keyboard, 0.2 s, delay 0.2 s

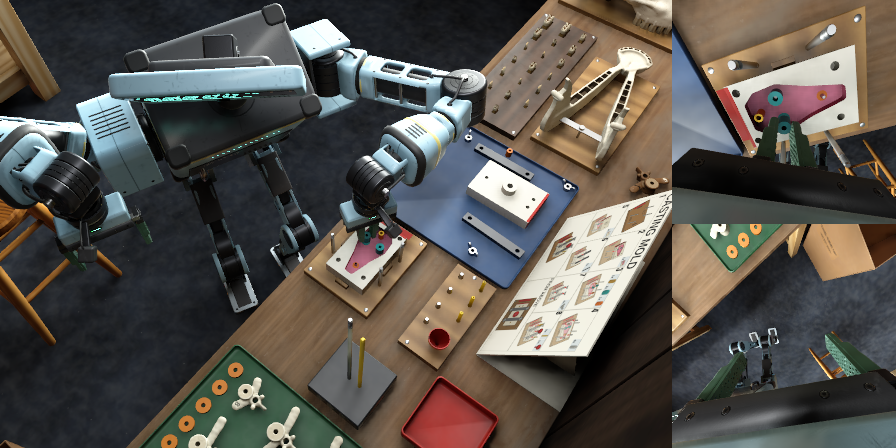R -412 922 510, 0 100 0, -89 0 -45, 110. L 52 1129 660, 0 100 0, -94 0 -35, 17. Base. Camera 1201, -1 85 52, 100 1 0

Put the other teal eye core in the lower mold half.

L> f3 x17
